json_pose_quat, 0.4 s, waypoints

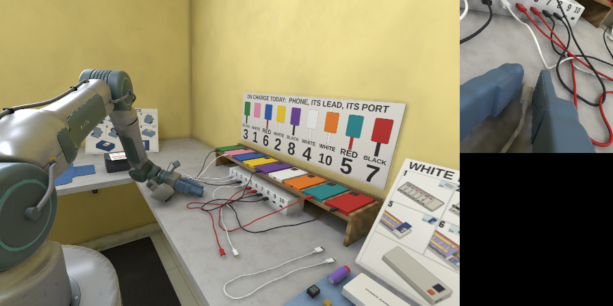R 345 524 19, 90 -30 -31, -28 -95 11, 16. Base. Camera 275 -291 426, 21 94 -28, 98 -21 4
{"arm": {"position": [0.345, 0.524, 0.019], "rotation": [0.128, 0.805, -0.082, 0.573], "gripper": 0.016}, "base": [0.000, 0.000, 0.000]}

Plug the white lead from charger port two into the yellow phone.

{"arm": {"position": [0.345, 0.525, 0.017], "rotation": [0.126, 0.808, -0.076, 0.571], "gripper": 0.009}, "base": [0.000, -0.001, 0.000]}
